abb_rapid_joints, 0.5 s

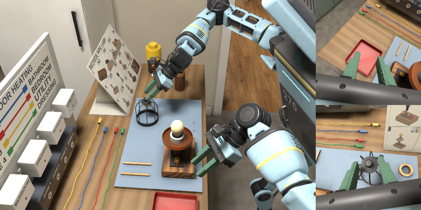R joints 131 57 -124 111 51 -47 -110, 594 -304 151, 69 4 -72, 6 -100 0, 40. L joints 108 44 -79 129 -130 96 84, 506 177 239, 70 7 -71, 9 -100 -1, 35. Torso joints 461. Base. Camera 680 700 927, -10 -76 -64, -99 16 -4
T_ROB_R: MoveAbsJ [130.5,57.1,-123.5,111.3,51.3,-47.0,-109.8], vmax, fine, tool0;
T_ROB_R: g_MoveTo 40.4;
T_ROB_L: MoveAbsJ [108.0,44.1,-78.7,128.8,-129.8,96.5,83.8], vmax, fine, tool0;
T_ROB_L: g_MoveTo 35.0;
Set_torso [461.1];
Set_base [0.0,0.0,0.0];

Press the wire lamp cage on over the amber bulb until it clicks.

T_ROB_R: MoveAbsJ [128.0,55.5,-123.4,108.7,49.6,-45.3,-108.7], vmax, fine, tool0;
Set_base [0.0,0.1,0.0];
